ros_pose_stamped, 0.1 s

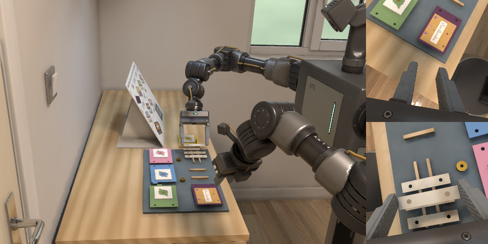R 475 -251 886, 3 53 -85, 100 -6 0, 84. L 482 179 976, 14 -55 -82, -97 -26 1, 28. Base. Camera 747 1015 1483, -16 -92 -37, -99 16 4
right_pose: {position: {x: 0.4753, y: -0.2509, z: 0.8857}, orientation: {x: -0.701, y: -0.658, z: -0.201, w: 0.189}}
right_gripper: {position: 0.0844}
left_pose: {position: {x: 0.4820, y: 0.1795, z: 0.9760}, orientation: {x: 0.757, y: -0.581, z: 0.235, w: 0.185}}
left_gripper: {position: 0.0276}
base: {forward: 0.0000, left: 0.0000, turn_left: 0.000}

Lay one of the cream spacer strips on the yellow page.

right_pose: {position: {x: 0.4754, y: -0.2998, z: 0.8846}, orientation: {x: -0.701, y: -0.658, z: -0.200, w: 0.188}}
right_gripper: {position: 0.0790}
left_pose: {position: {x: 0.4821, y: 0.1793, z: 0.9761}, orientation: {x: 0.756, y: -0.582, z: 0.235, w: 0.184}}
base: {forward: -0.0002, left: 0.0000, turn_left: 0.000}
